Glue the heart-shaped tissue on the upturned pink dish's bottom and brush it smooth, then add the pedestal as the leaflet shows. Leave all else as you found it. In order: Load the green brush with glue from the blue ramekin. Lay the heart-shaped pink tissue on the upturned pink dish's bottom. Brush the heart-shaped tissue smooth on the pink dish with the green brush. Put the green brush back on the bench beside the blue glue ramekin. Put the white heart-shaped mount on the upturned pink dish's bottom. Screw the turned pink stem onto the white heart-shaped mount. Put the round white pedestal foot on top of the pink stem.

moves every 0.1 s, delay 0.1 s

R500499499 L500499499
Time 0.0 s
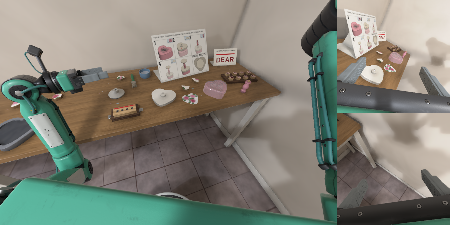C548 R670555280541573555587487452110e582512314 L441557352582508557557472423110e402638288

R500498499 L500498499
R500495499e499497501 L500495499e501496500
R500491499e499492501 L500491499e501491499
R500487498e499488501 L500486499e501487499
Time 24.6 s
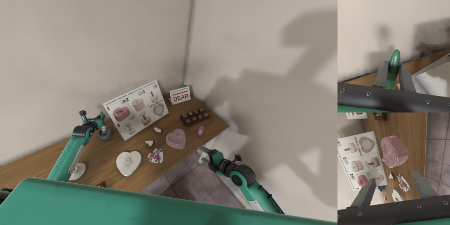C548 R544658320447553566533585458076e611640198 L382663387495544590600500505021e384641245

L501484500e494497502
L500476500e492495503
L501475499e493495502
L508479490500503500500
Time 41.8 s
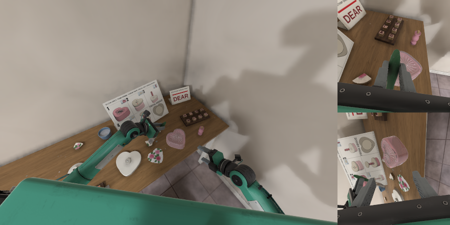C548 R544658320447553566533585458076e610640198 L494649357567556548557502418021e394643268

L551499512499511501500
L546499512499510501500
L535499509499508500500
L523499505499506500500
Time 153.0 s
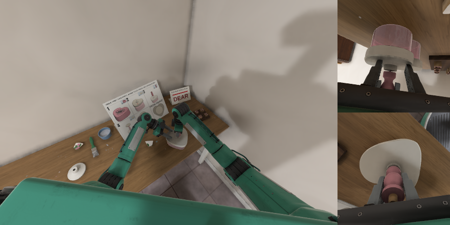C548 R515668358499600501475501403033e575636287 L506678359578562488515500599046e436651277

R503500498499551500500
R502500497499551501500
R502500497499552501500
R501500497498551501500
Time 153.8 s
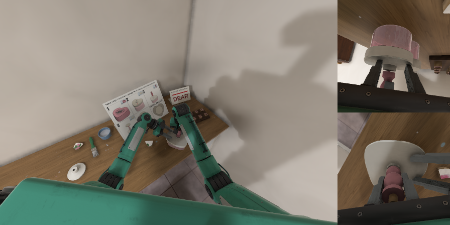C548 R516668358501600502403501524033e551644276 L505677358578562488515500599046e435651277

R498500498500551503500e497500498
R497500498500551503500e499501499
R497500499501551502500e501501499
R497500499501551502500e501501499
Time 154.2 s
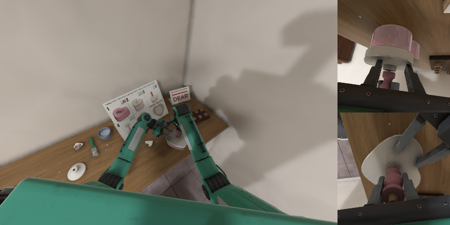C548 R516668358501600500448500585033e550644276 L505678359578562489515500599046e435651277

R496500500501551502500e498501498
R496500500501551501500e498501499 L499512498
R496500501501550501500e501500500
R496500501501545501500e500500499
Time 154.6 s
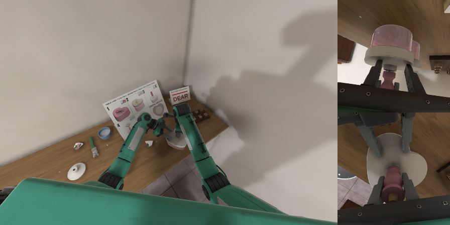C548 R516668358500600500523500597033e550644276 L505678359578562489515500599046e435651278

R497500501501536501500e496500498
R497500502501521501500
hold
R497500502
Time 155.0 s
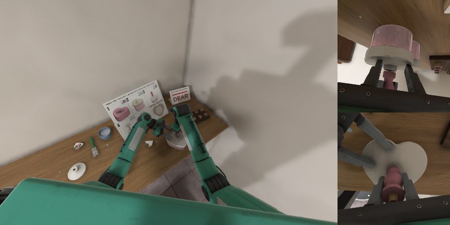C548 R516668358499600500568500573033e549644275 L505678359578562488515500599046e435651278

R497500502501500500500
hold
hold
hold
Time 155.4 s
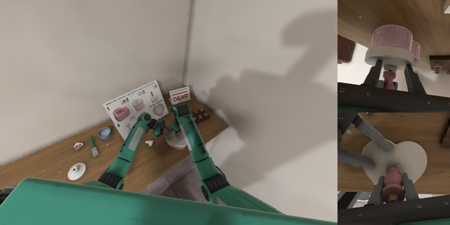C548 R516668358499600500569500572033e549644275 L505678359578562488515500599046e435651278

hold
R500500500500500500500
hold
hold
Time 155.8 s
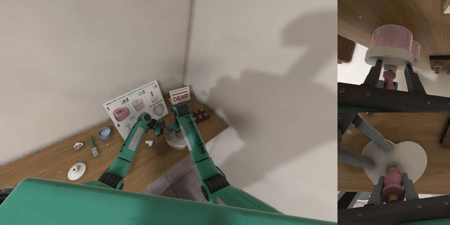C548 R516668357499600500569500572033e549644275 L505678359578562488515500599046e435651278

L500512497
R500500500
hold
hold
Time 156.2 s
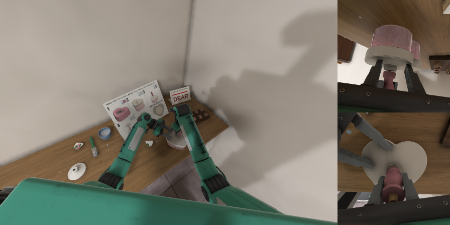C548 R517668357499600500569500572033e549644275 L505678359578562488515500599046e435651278

hold
R500500500500500500515
R500500500500500500508
hold
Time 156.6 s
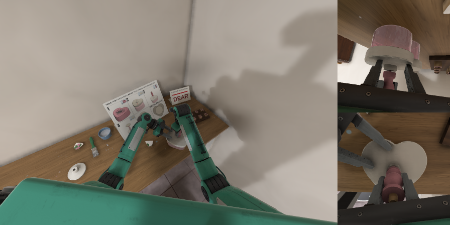C548 R517668357499600500569500572033e549644275 L505678359578562488515500599046e435651278

hold
R501499500500496500500
R499500501501483500500
R498500502501468500500
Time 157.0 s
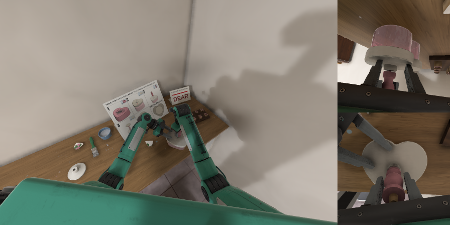C548 R517668357499600500567500574041e549644275 L506678359578562488515500599046e435651278

R498500501500457500500
R500500500500451500500e530494514
R500500500500448500500
R501500500500448500500
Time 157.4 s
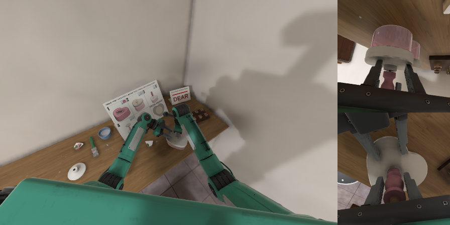C548 R516668358500600501512499599041e559643279 L506678359578562488515500599046e435651278

R500500499500448500500
R500499499500448500500e527488515
R500499500500448500500
R501500500500448500500
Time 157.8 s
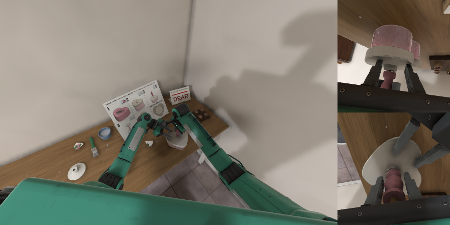C548 R516668358500600501437499578041e571638286 L505678359578562488515500599046e435651278

R500500500500448500500
R500499500500448500500
R500499500500448500500
R500500500500448500500
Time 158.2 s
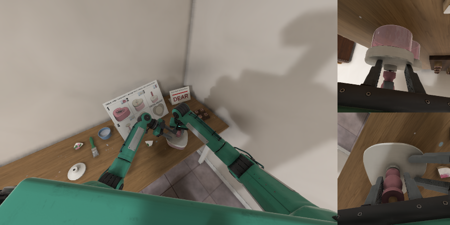C548 R516668358500600501400500509041e580632292 L505678359578562488515500599046e435651278

R500500500500448500500e516481514
R500500500500448500500
R500499500500448500500
R500500499500448500500
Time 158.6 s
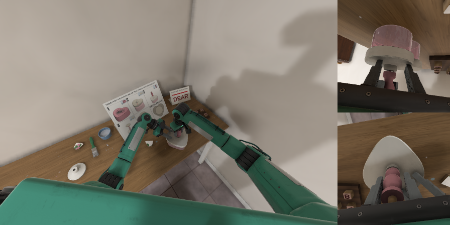C548 R516669358499600501425500434041e587624297 L505678359578562488515500599046e435651278

R500500500501448500500
R500499500501447500500
R500499500500448499500
R500500500500448499500
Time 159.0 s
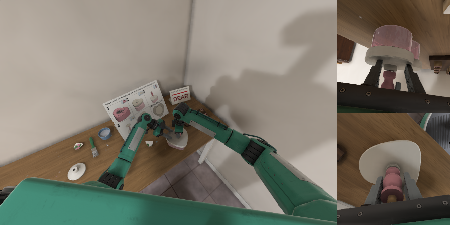C548 R516668358499600501496501400041e592617302 L505678359578562488515500599046e435651278

R500500500501447500500
R500499500501448500500
R500499500500448500500
R500500500500448500500
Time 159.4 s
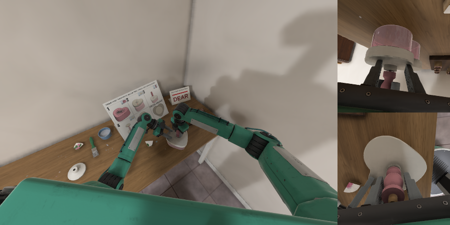C548 R516668358499600501569502427041e594610306 L505678359578562488515500599046e435651278

R500500500501448500500
R500500500501447500500
R500500499500448499500
R500499500500449499500
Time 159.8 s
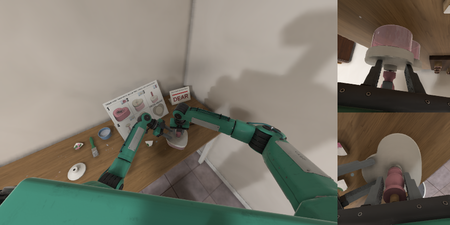C548 R516669358499600501600501500041e596604309 L505678359578562488515500599046e435651278

R500499500500455500500
R500500500500465500500
R500500499500481500500
R500499500500494501500
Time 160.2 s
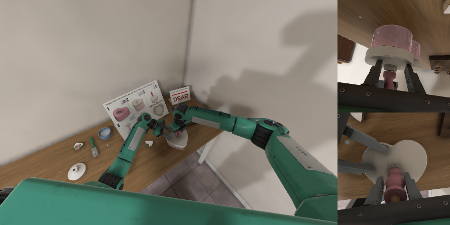C548 R516669358500600501578500562041e596599312 L505678359578562488515500599046e435651278

hold
R500500500500500500481
hold
hold
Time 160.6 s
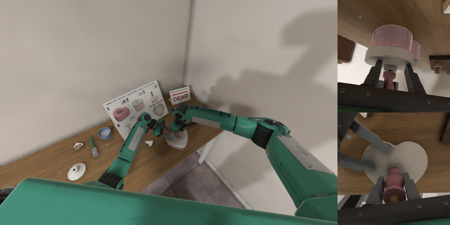C548 R516668358499600501575500566034e597599312 L505678359578562488515500599046e435651277

hold
R498500499500504500500
R498500499500517500500e498502500
R498500499500531500500
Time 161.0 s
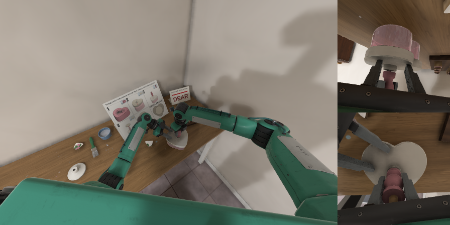C548 R516668358499600501576500565033e597599312 L505678359578562488515500599046e435651277

R498500499500542500500
R498500499499549501500
R498500499499551501500
R498500499499551501500
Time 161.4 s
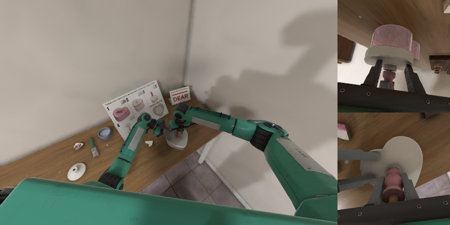C548 R516668358499600501599500511033e596603310 L505678359578562488515500599046e435651277

R498500499499551501500
R498500499499552501500
R498500499500552501500
R498500499500551501500e495513493
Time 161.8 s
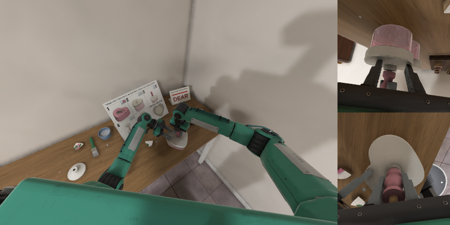C548 R516668358500600501579501438033e595609307 L505678359578562488515500599046e435651277

R498500499500552501500
R498500499500552502500
R498500499500551502500
R498500499500551501500
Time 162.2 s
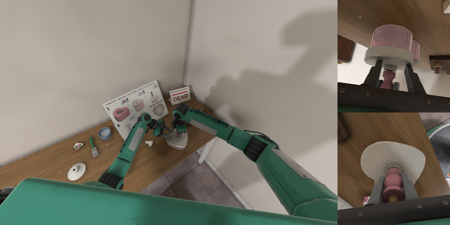C548 R516668358500600501512501401033e592615303 L505678359578562488515500599046e435651277

R498500499500551501500
R498500499500552501500
R498500500499552501500
R498500500499551501500
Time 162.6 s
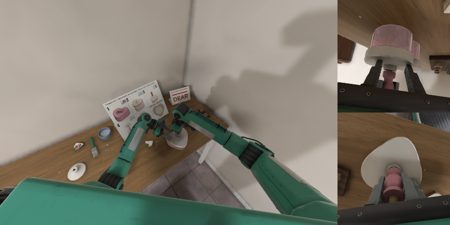C548 R516669358500600502439501421033e589623298 L505678359578562488515500599046e435651277

R498500500499551501500e488515490
R498500500499552502500
R498500500500552502500
R498500500500552502500
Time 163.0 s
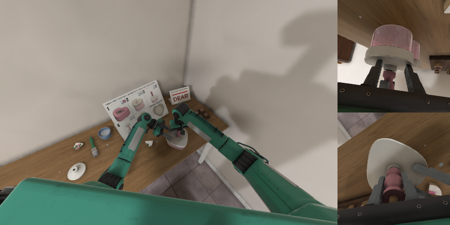C548 R516668358501600501401501486033e583629294 L505678359578562488515500599046e435651278

R498500500500551502500
R498500500500552502500
R498500500500552503500e480513486
R498500500501552503500
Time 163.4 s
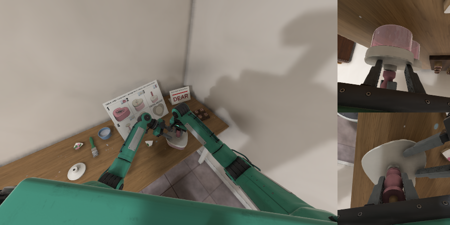C548 R516668358501600501420501559033e574636288 L505678359578562488515500599046e435651278

R498500500501551502500
R499500500501551502500
R499500500501552501500e475510485
R499500500501550501500
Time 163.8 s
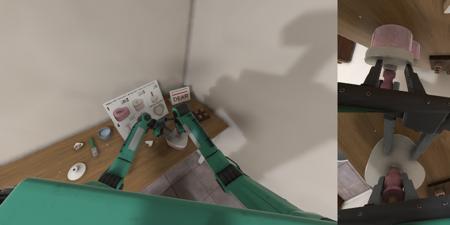C548 R516669358500600500485500599033e564641282 L505678359578562488515500599046e435651278

R499500500501545501500
R499500500501536500500
R499501500501520500500
hold
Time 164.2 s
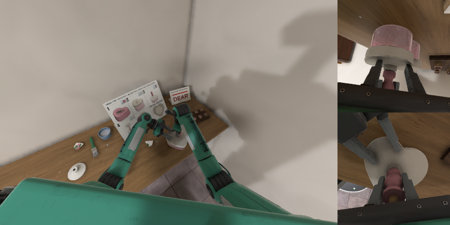C548 R516669358499600500548500587033e553644277 L506678359578562488515500599046e435651278

hold
hold
hold
hold
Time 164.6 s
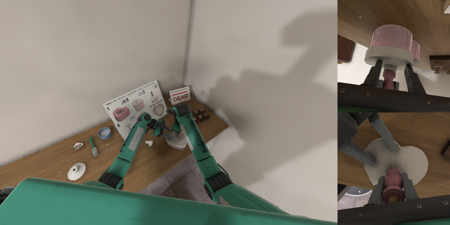C548 R516669358499600500553500585033e552644277 L505678359578562488515500599046e435651278

R500500500500500500500
hold
hold
hold
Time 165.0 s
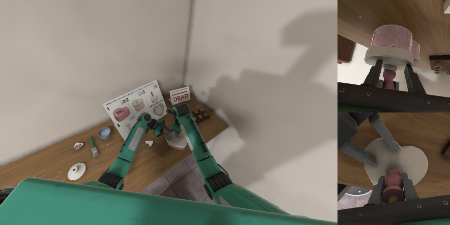C548 R516669358499600500553500585033e552644277 L506678359578562488515500599046e435651278

hold
hold
hold
hold
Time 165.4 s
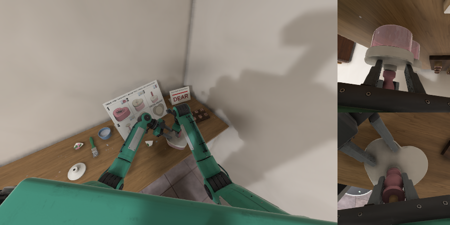C548 R516669358499600500553500585033e552644277 L506678359578562488515500599046e435651278

hold
R500500500500500500514
R500500500500500500509
hold
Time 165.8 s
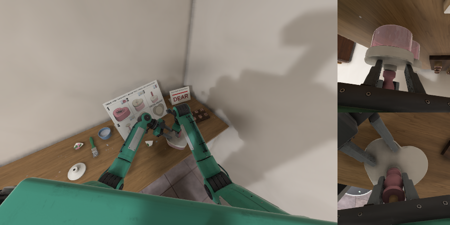C548 R516669358499600500553500585043e552644277 L506678359578562488515500599046e435651278

hold
R500500500501496500500
R500500500501483500500
R500500500500468500500
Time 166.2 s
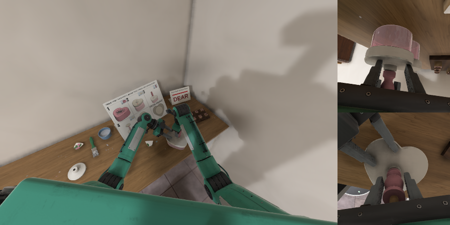C548 R516669358499600501551500586042e553644277 L506678359578562488515500599046e435651278

R500500500500457500500
R500500500501451499500e529493514
R500500500501450500500
R500500500500450500500
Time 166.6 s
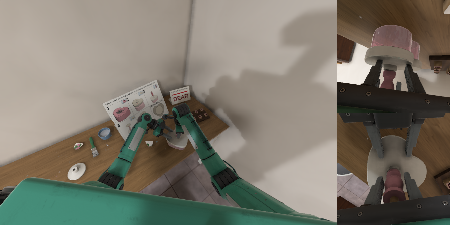C548 R516669358500600502492498600042e563642281 L506678359578562488515500599046e435651278

R500500500500450500500
R500500500500450500500
R500500499500450500500e523485516
R500499500500449500500
